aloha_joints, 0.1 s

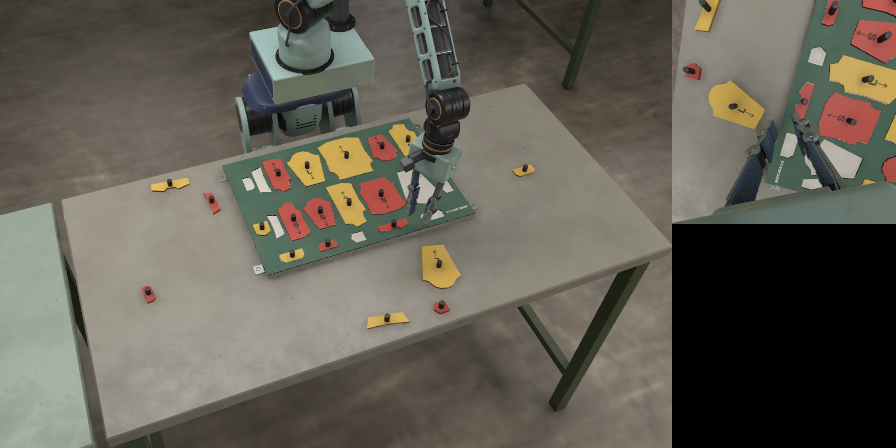R joints -32 39 -23 101 9 41 66, 535 97 66, 6 -13 -99, -85 -53 2, 30. Torso joints 397. Base. Camera 1440 -466 1222, -61 24 -76, 35 94 2
[-0.564, 0.679, -0.394, 1.756, 0.150, 0.722, 1.156, 0.21, 0.397, 0.000, 0.000, 0.000]

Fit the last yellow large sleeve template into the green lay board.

[-0.358, 0.781, -0.226, 1.507, 0.137, 0.835, 0.764, 0.21, 0.397, 0.000, 0.000, 0.000]
